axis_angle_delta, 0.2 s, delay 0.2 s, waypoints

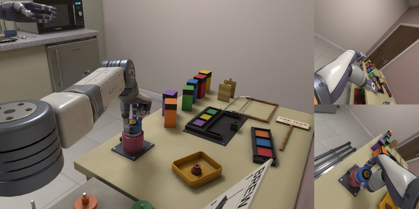R 547 -403 91, 0 0 -100, 97 26 0, 49, tips 15 15 124, 24 78 125, 7 79 125, -10 41 57, -21 40 52. L 587 49 386, 28 -94 -17, -96 -27 -6, 96, tips 15 12 123, 21 -106 124, 4 -106 125, -13 -107 122, -28 -104 102. Camera 30 -847 471, 75 51 -42, 57 -82 2

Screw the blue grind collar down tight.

right position: 0.0 0.0 0.1; rotation: 0.01 0.00 -1.00 46.2; gripper: 3.4; thumb: 0.2 2.2 -0.4; index: -0.1 -1.2 -0.2; middle: 0.0 -1.2 -0.3; ring: 0.0 0.0 0.0; little: 0.0 0.0 0.0
left position: 0.0 0.0 0.0
